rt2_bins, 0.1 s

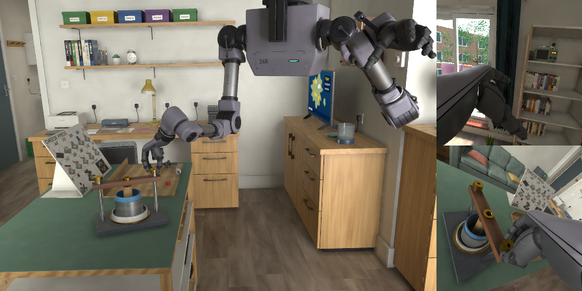R 433 -360 195, -1 0 -100, -6 -100 0, 26, tips 15 27 124, 22 68 125, 5 68 125, -12 43 55, -28 40 51. L 566 430 598, 79 -15 -59, -46 -78 -42, 96, tips 15 12 123, 26 -105 124, 5 -106 125, -16 -106 122, -40 -102 103. Base. Camera 1455 510 607, -84 -48 -24, -49 87 -2

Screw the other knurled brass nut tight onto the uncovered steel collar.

0 128 128 129 129 129 170 170 128 127 128 128 129 128 128 128 128 128 128 128 128 128 128 128 128 128 128 128 128 0 128 128 128 128 128 128 128 128 128 128 128 128 128 128 128 128 128 128
